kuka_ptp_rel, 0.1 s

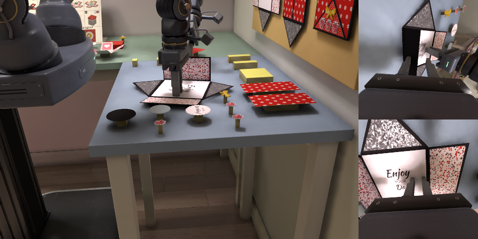R joints -17 52 -6 108 -31 29 58, 428 -98 13, 0 0 -100, -29 -96 0, 18. L joints 10 55 21 93 3 43 -13, 462 14 71, -18 -62 -77, -22 -74 64, 40. Torso joints 534. Camera 399 -920 313, 3 90 -43, 100 -6 -4

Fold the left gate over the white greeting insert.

R: GRIP(18.7)
L: PTP_REL {A1 -0.73, A2 1.17, A3 -0.13, A4 0.13, A5 -0.04, A6 -1.46, A7 0.28}
